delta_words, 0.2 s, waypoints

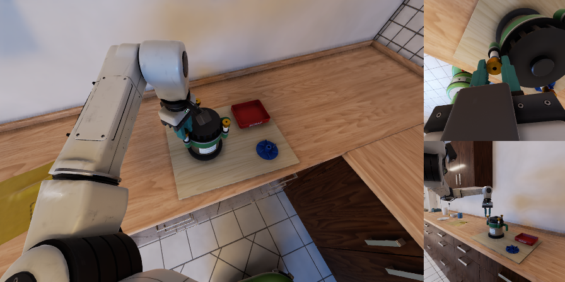R -85 402 279, 0 100 0, 48 0 88, 25. Base. Head -14 59. Camera 601, 0 86 52, 100 0 0

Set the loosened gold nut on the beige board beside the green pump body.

R up 2 ccw 30 close 25 B500500500 E500500
